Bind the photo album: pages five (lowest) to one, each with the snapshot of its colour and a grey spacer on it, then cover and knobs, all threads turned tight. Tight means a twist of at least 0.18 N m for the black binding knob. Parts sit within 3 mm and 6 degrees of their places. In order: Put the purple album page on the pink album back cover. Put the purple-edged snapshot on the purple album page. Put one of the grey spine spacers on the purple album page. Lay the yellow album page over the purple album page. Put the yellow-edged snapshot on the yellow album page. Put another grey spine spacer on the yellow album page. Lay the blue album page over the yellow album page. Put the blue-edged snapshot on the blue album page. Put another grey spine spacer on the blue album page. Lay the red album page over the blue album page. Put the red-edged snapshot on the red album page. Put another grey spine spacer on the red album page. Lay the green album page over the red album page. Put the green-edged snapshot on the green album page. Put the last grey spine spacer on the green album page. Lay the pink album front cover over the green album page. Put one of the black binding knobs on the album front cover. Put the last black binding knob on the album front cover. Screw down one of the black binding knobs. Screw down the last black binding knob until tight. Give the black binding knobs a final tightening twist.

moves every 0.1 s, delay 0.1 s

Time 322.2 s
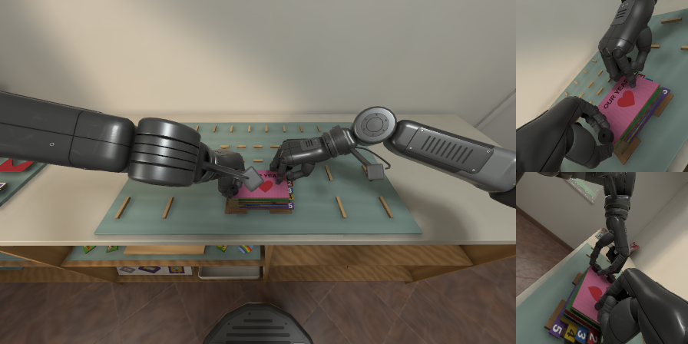C549 R519586320465594500406465500000t521544580i517550625m506543574r490540566l478539560e621552277 L490584313499600500450500413020t515471624i524437626m506437625r490460562l479461556e402515279 E500536

Ri499503500 L500499500500544499500m500505499r500500497l500500498
L500499500500541499500t501490497r500499497l500500498e485517496
L499499500500540500500t501489497m500504498l500499498
L500499500500542500500
L500500500500543500500r500499498l500499498e501527514
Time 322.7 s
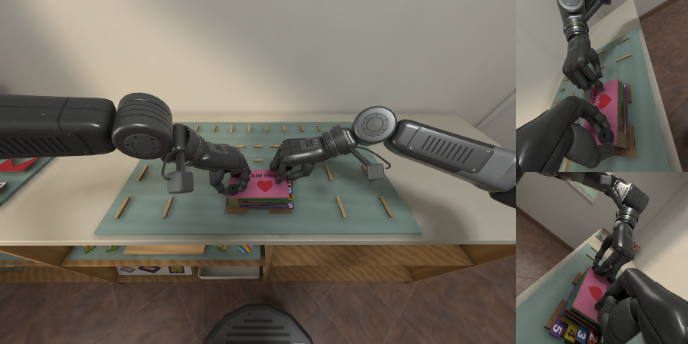C549 R519586320465594500406465500000t521544580i517550625m506543574r490540566l478539560e621552277 L490584313499600500406499466019t516471624i524437626m506437625r490459558l479460553e395524278 E500536

Ri499503500 L500500500500545500500
L500499499501551500500
Ri499504500 L500500499500557500500t499489497r500498499l500499499e526527529
L500500499500563500500
L500499499500565500500e547513533
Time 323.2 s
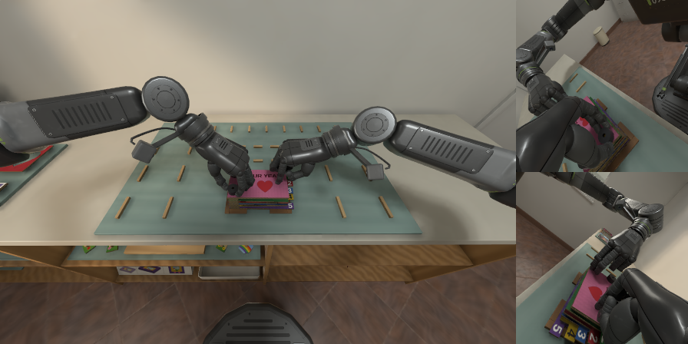C549 R519586320465594500406465500000t521544580i517550625m506543574r490540566l478539560e621552277 L490584313500600500412500548019t515471624i524437626m506437625r490457556l478458551e404537289 E500536

L500499499500565500500
L500499499500562500500e552503525
L500499499501553501500
L500499499501540501500t500493498i499505498m500503499
L500499499501524501500t500498500i500502500m500501500
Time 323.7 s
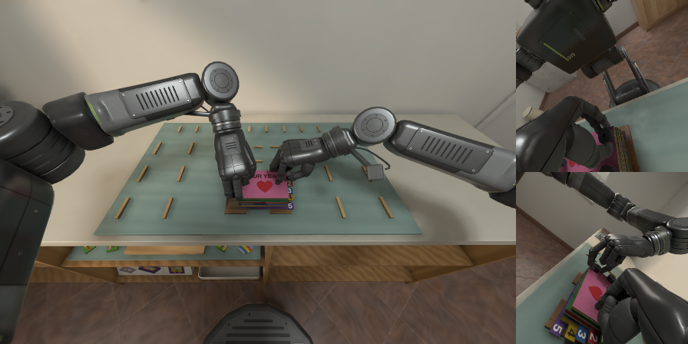C549 R519586320465594500406465500000t521544580i517551625m506543574r490540566l478539560e621552277 L490584313501600500485500599020t515472624i524437626m506437625r490457556l478458551e424540300 E500536

L500499499501507501500t500501500i500499500m500499500
L499499499501488501500i500499500m500498500e492497497
L499500499501471501500t499501500i500498500m500498500
L499500500500454500500t499502500i500497500m500497500e464496486
L499500500500443500500t500504500i500494500m500496500r500501502l500501501
